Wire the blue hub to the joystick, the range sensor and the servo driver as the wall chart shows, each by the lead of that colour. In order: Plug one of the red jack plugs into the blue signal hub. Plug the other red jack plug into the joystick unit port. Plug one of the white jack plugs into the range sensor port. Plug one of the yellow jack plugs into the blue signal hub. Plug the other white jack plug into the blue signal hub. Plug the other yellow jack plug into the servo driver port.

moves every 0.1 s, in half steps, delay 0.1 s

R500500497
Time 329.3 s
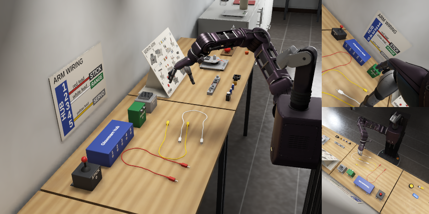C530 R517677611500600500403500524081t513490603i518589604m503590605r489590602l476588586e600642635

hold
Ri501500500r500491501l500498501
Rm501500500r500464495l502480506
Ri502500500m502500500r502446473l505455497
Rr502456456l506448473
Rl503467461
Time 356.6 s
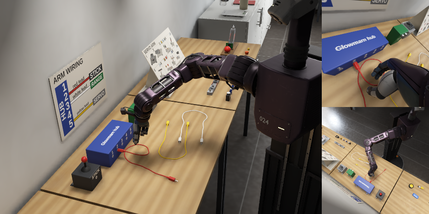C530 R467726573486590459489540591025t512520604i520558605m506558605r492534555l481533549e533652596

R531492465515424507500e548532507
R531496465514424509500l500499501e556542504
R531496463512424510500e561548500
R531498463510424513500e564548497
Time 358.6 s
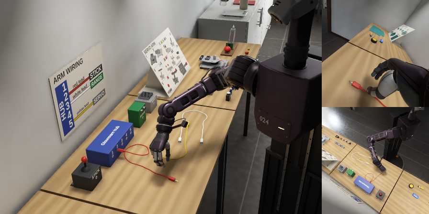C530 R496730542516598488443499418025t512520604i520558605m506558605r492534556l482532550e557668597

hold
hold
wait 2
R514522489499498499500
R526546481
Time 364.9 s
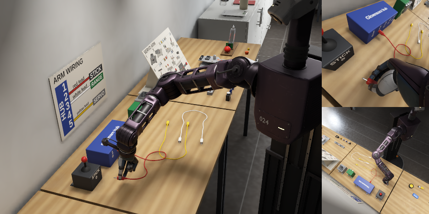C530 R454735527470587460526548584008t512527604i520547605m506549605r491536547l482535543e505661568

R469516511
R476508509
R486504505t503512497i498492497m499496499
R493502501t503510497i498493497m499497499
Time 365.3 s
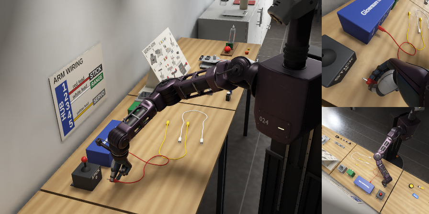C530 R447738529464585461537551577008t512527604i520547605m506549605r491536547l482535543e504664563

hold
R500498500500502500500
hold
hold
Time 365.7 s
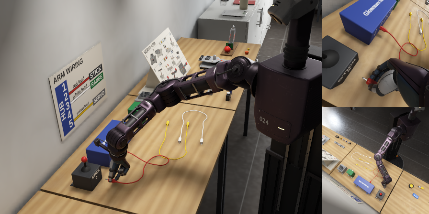C530 R445739529464585461537551577009t513527604i520547605m505549605r491536547l482535543e504664562

R501498499
hold
hold
R480500508
R461502515499500499500
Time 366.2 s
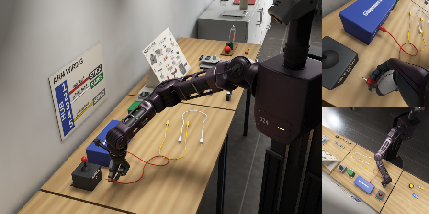C530 R445739529464585461538551577009t513527604i520547605m505549605r491536547l482535543e504664562

R457502516
R469502511t503512496i498492497m500496498
R480500508t503514496i498491497m500495498
R489498505t502510497i498492497m500497498
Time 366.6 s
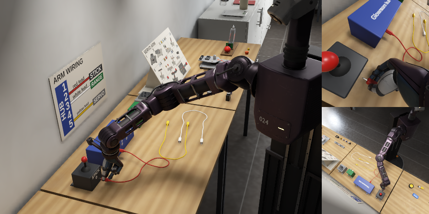C530 R438739532465585461538552577009t513527604i520547605m505549605r491536547l482535543e502666557

R491498503
R493498501
R496498501m500497499
hold
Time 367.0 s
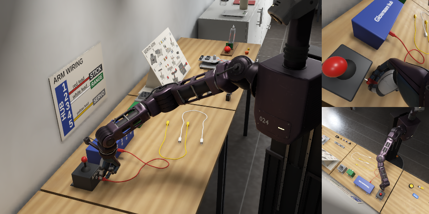C530 R436739533464585461538552577009t512527604i519547605m505549604r491536547l482535543e501666554

Rt503512497m500496499
Rt503513496i499491497m499495498
Rt503515495i499490496
Rt505525490i497485494m499490495r500500501l500500501
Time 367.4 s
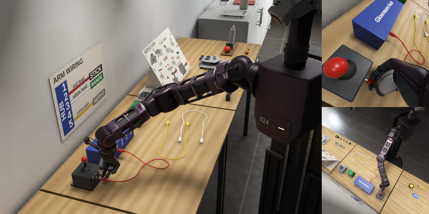C530 R435739533464585461538552577009t512527604i520547605m505549605r491536547l482535543e501666554

R500498497t507536480i495479489m499484491
R497498497t507538478i495478488m499483490
R493498498t507535481i496479489m499484491r500500499
R489498500t507537478i495477487m498482490l500500499
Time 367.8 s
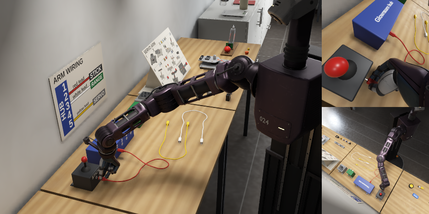C530 R435739533464585461538551577007t512528604i520547605m506548604r491536548l481535543e501666554

R487498501
R487498501500500500500
R484498501
R482498501
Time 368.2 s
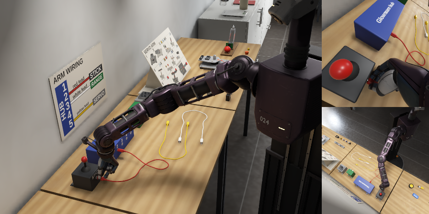C530 R434739533465585461539551577006t511529604i520547605m505548605r491536547l481535542e500666552

R480496502
R479498504
R480498502
R480496502t508537477i495479489m499482489
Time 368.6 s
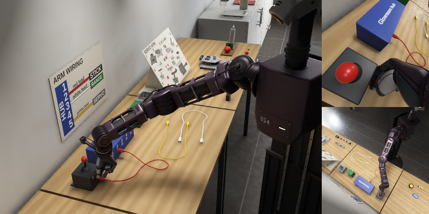C530 R432739534466585461539551577006t510529604i520547605m505549605r491536547l481535542e499666549

hold
R486498500
R494498497
R503500497
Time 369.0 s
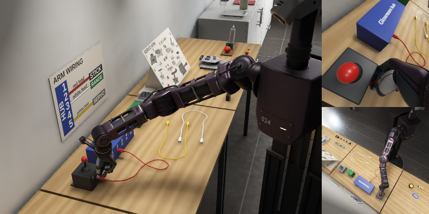C530 R432739534466585461539551577006t509530603i520547606m506549605r491536547l481535542e499666547

R509500495
R510500496
hold
hold
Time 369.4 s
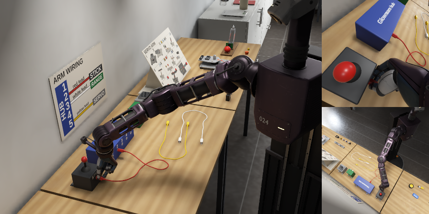C530 R433739534464585461539551576006t512529604i521547606m506549605r491536547l481535542e500666552

hold
R501498499t502521492i496489496m499490496
R499498499t499500500i500499500m500499500
Rt500498500i500502500m500502500
R499500499t500496499i501504499m500504499
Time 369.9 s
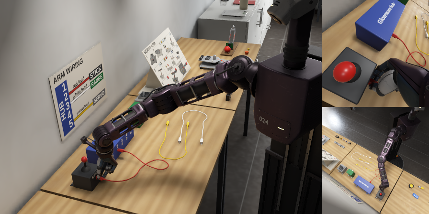C530 R433739534465585461539551577007t511529604i521548606m506549605r491536547l481535542e500666551

Rt501492499i500512499m500509499r500500501l500500501
R503496500t501492500m499509500r500497503l501498504
R511486503t501496501i499509500m499505501r500498505l501499503
R525474506i498502500r500499503l501499505
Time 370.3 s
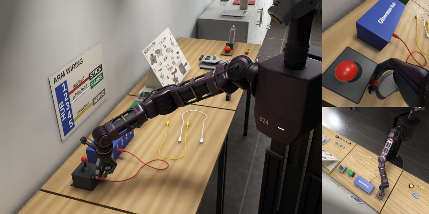C530 R432739533465585461539551577020t512522603i521555605m506556604r491536547l481535543e500666551

R544462508i499499500m500499500r500500502
R561456503501496499500i499498500m500499500r500501503l500499503
R564454489506476497500i500498500l500500501e514458564
R560458473511454497500r500501503l500500501e506456544
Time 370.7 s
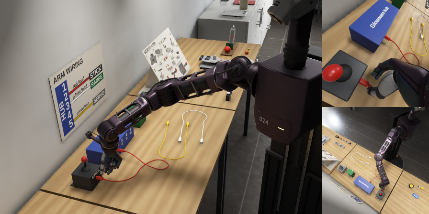C530 R439733535465585461538551577026t512520604i520559605m506558605r491534552l482533548e503662562

R553468463516436496500r500500502l501500501e498460524
R549478459520428498500e494468511
R545484457520426500500r500499501e494478506
R545486457518426502500
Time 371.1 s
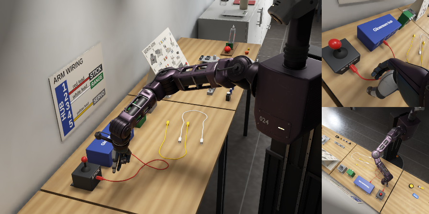C530 R450727529481589460507542590025t512520604i520558605m506558605r491534555l482533550e503654569

R545490457518426505500
R546494456518426508500
R546496453517426509500
R546496453515426510500
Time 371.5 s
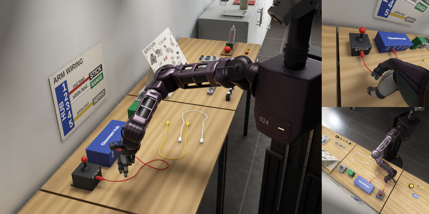C530 R460725521497594466459530586025t512520604i520558605m506558605r492534556l482533550e503653569

R545498452512426513500
R546500453510426516500
R546502453507426516500
R546504453507424516500
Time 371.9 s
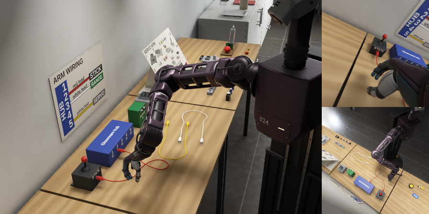C530 R469725512503597475420517558025t512520604i520558605m506558605r492534556l482533550e503654570

R548506452504424516500
R548506452501426516500
R549508453497426514500
R549510453495424513500
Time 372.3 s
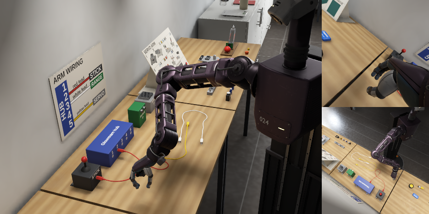C530 R476726504504598480402507517025t512520604i520558605m506558605r492534556l482533550e505655571

R546514453496424507500
R546516453497426503500
R538514458497438500500
R530512468497454500500
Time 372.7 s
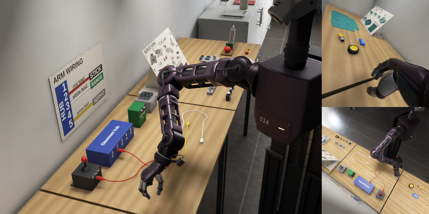C530 R487728494508598481408500461025t512520604i520558605m506558605r492534556l482533550e506655572

R522510476499474499500
R516508485500488500500
R507504490
hold
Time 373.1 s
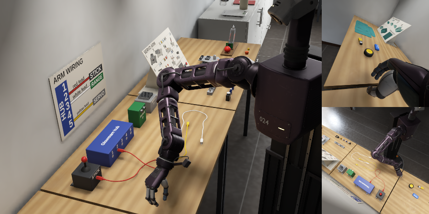C530 R492730489512598483419499441025t512520604i520558605m506558605r492534556l482533550e505657571

R501500499
hold
hold
B500499497
B499497490
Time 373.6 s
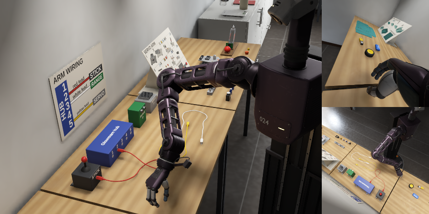C530 R492731489512598483419499441025t512520604i520558605m506558605r492534556l482533550e505657571

B497493478
B495489466
B493485454
B491482444
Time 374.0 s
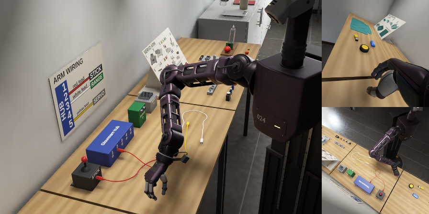C530 R490731500511598482415499447025t512520604i520558605m506558605r492534556l482533550e508657579

B490479435
B489477427
B488476423
B487474419
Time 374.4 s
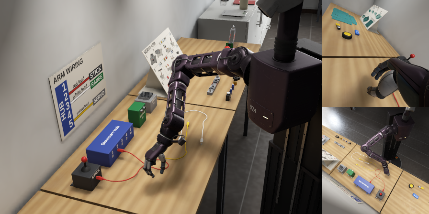C530 R489731532507598480407499464025t512520604i520558605m506558605r492534556l482533550e520657603

B487473417
B487474417
R501500499 B487475420
B487476423
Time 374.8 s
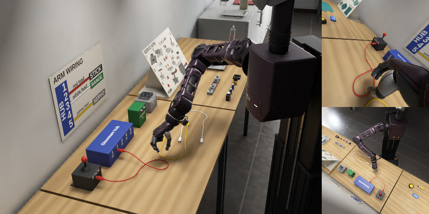C530 R495731570502598479401499487025t512520604i520558605m506558605r492534556l482533550e542657632

B489477429
B490480436
B492483445
B493486456
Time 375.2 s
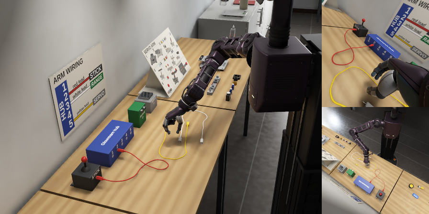C530 R508731600498598479400499506025t512520604i520558605m506558605r492534556l482533550e567657652

B495489467
B497493479
B499497490
hold
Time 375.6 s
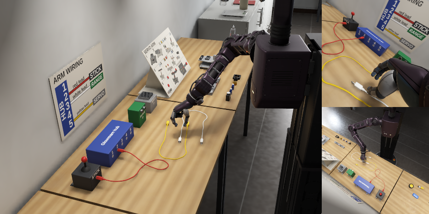C530 R515731612496598479401499515025t512520604i520558605m506558605r492534556l482533550e580657660

hold
hold
hold
hold
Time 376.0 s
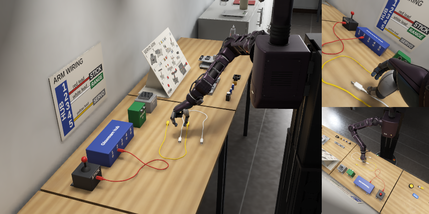C530 R515731612496598479401499515025t512520604i520558605m506558605r492534556l482533550e581657661

hold
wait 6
R499514484
R496530473
R497542467
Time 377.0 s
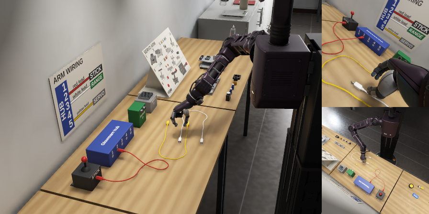C530 R515731612496598479401499515025t512520604i520558605m506558605r492534556l482533550e581658660

R496542473501502499500
R499546482
R500548489
R500540494
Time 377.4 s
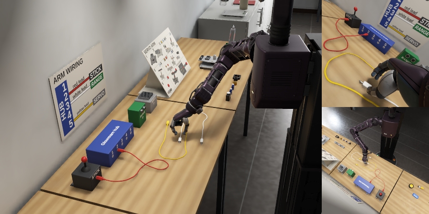C530 R514740606497598480401500516025t512520604i520558605m506558605r492534556l482533550e578666656

R500528497
R499516499
R500510500
hold
